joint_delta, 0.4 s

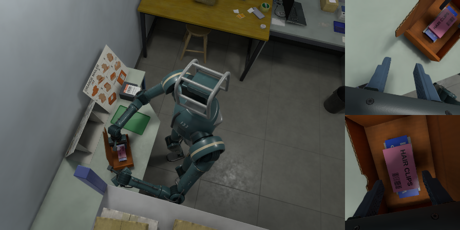R joints 36 19 -45 82 46 -89 -44, 480 -92 76, 1 21 -98, 99 -11 -1, 65. L joints 41 24 -37 91 54 -90 -28, 525 111 185, 17 -36 -92, -91 -40 -1, 40. Torso joints 494. Base. Camera 408 484 1671, -20 -39 -90, -94 35 5

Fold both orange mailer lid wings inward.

R500501499499501501500500 L499500501500499499500500 T505 B500500500
